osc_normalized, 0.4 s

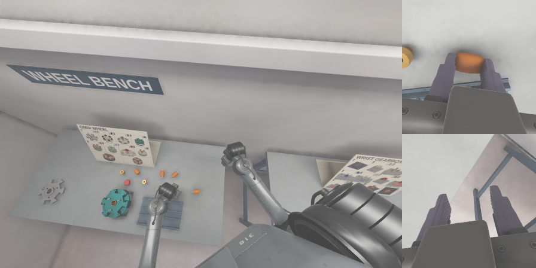R 300 -267 1001, 0 0 -100, 10 -99 0, 56. L 311 102 890, 0 0 -100, -83 -56 0, 37. Base. Camera 212 -30 1809, 36 -21 -91, -50 -87 0

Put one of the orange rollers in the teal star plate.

[0.000, 0.000, 0.000, 0.000, 0.000, 0.000, -0.20, 0.163, 0.259, 0.198, 0.018, 0.004, 0.079, 0.48, 0.000, 0.000, 0.000]
